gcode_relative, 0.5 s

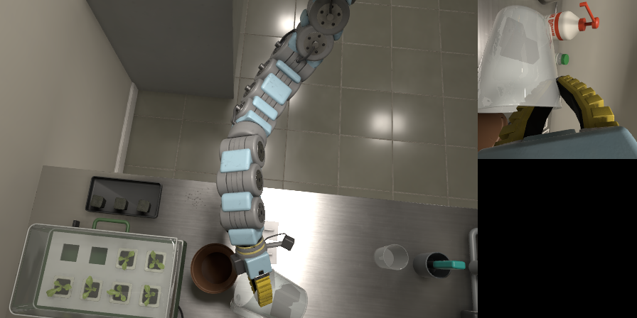R 875 -100 250, 80 29 -53, 43 34 83, 1. Base. Camera 808 -169 1185, -27 -2 -96, -9 100 1

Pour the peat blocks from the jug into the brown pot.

G91 G1 X-8.0 Y-23.4 Z5.0 A16.8 B-10.0 C-0.8 S0.5
